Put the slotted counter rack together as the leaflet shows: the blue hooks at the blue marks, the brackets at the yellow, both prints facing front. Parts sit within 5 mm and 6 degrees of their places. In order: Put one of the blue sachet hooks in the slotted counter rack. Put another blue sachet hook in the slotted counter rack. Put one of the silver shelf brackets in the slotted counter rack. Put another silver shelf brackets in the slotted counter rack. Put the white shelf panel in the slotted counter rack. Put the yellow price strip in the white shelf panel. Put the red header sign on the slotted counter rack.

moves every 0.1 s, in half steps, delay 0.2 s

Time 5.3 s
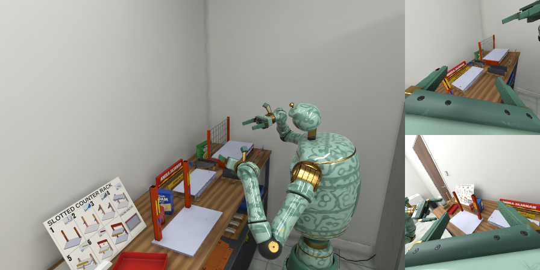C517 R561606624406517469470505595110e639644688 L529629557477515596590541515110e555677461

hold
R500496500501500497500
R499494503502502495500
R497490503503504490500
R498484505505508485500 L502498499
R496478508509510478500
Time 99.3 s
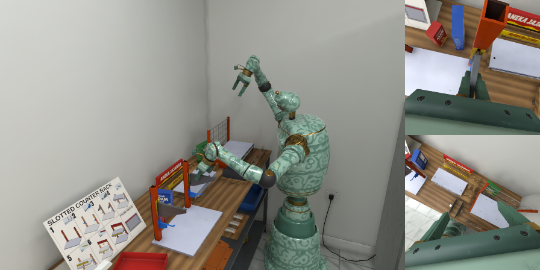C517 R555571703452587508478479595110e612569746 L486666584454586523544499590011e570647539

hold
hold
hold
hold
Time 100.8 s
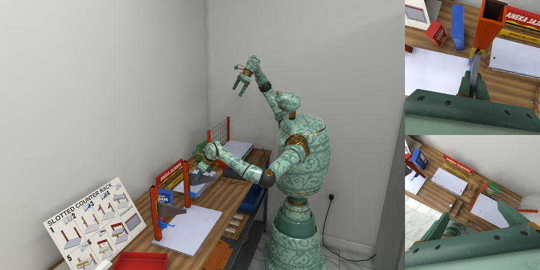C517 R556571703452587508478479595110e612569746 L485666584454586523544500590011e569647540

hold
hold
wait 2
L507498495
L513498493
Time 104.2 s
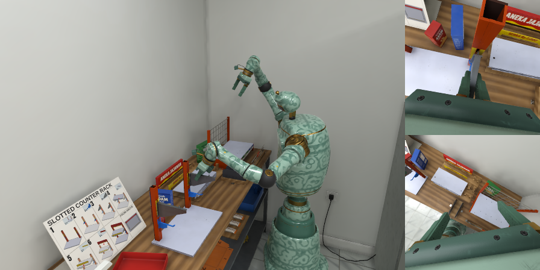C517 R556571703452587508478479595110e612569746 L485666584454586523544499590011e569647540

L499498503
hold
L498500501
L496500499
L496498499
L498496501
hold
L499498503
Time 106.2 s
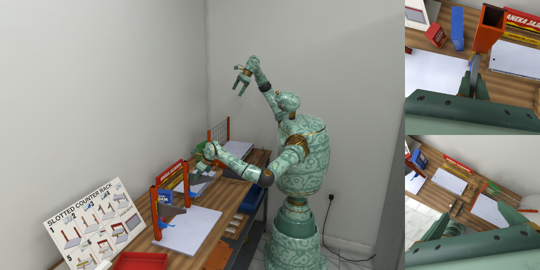C517 R555571703452587508478479595110e612569746 L484666585454586523544499590011e568647541

hold
L498498501
hold
L499498503
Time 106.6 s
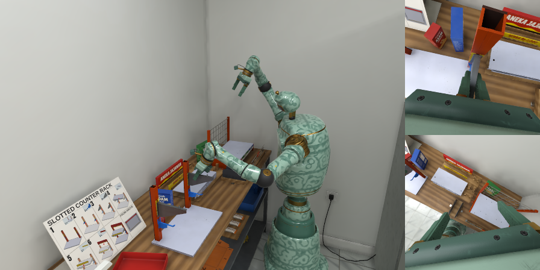C517 R555571703452587508478479595110e612569746 L483666585454586523544499590011e567647542

L499498503
L497498503
hold
L495498504
L497498503
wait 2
L500498500
hold
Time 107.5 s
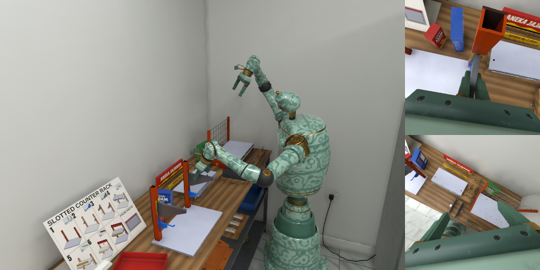C517 R556571703452587508478479595110e612569746 L483666585454586523544499590011e567647542

hold
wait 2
L499500503
L499502503
L501506502
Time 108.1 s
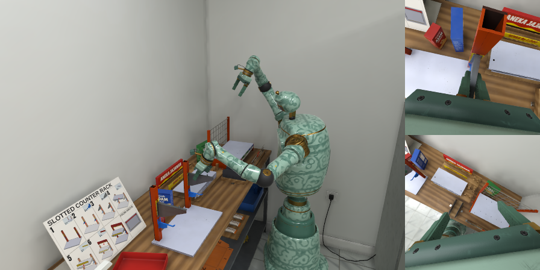C517 R556571703452587508478479595110e612569746 L483666585454586523544499590011e567647542

L501510502
L500508500
L500508500
L500508500
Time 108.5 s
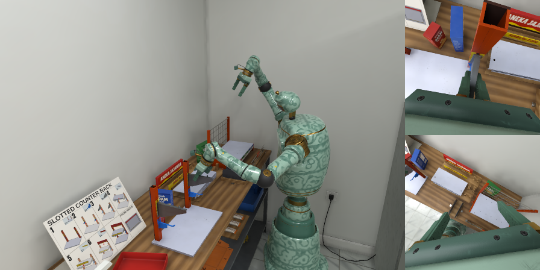C517 R556571703452587508478479595110e612569746 L483668585454586523544499590011e568648542

hold
hold
R500500500500500500460 L500502500499500498510
R500500500500500500460 L500502500499500498504
R500500500500500500460
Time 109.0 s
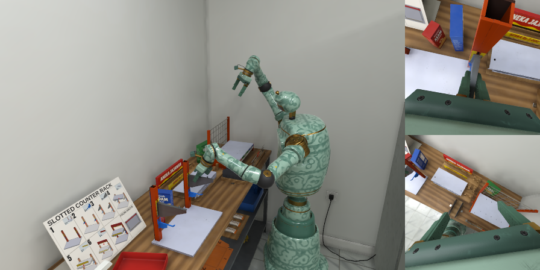C517 R556571703452587508478479595110e612569746 L483669585454586523544499590011e568648542

R502498499500500500460
R503498501500500500460
R503498501500500500480 L503498501
hold
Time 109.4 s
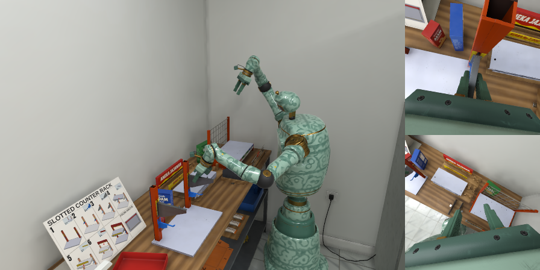C517 R555571703452587508478479595036e612569746 L483670585455586523544499590015e568648542

R502500499
L502498499
R496508501498504501500 L503490497
R490518501494508500500 L507478495
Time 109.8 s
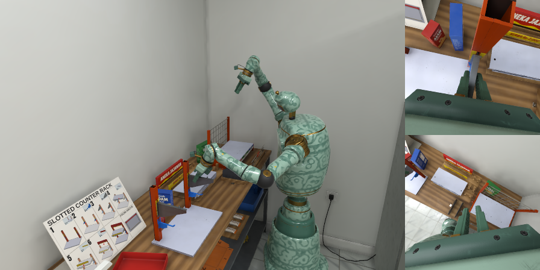C517 R556571703452587508478479595016e612569746 L483669586455586523544499590015e568648542

R481536500489516500500 L514460493
R473556501484526497500 L519448493
R465574502478536497500 L520448502504494499500
R460586501475542496500 L518456515508486497500
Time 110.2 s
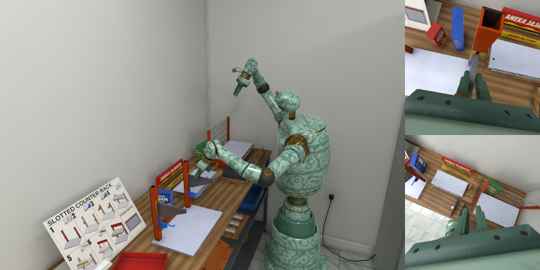C517 R552577703453588508487485598016e609572748 L485663584454586523544499590015e568646541

R460594500473546497500 L515470535511474496500
R461596497476546498500 L508488552517464494500
R461596497478548497500 L502506561521456493500
R463596496478548497500 L495520563523452494500
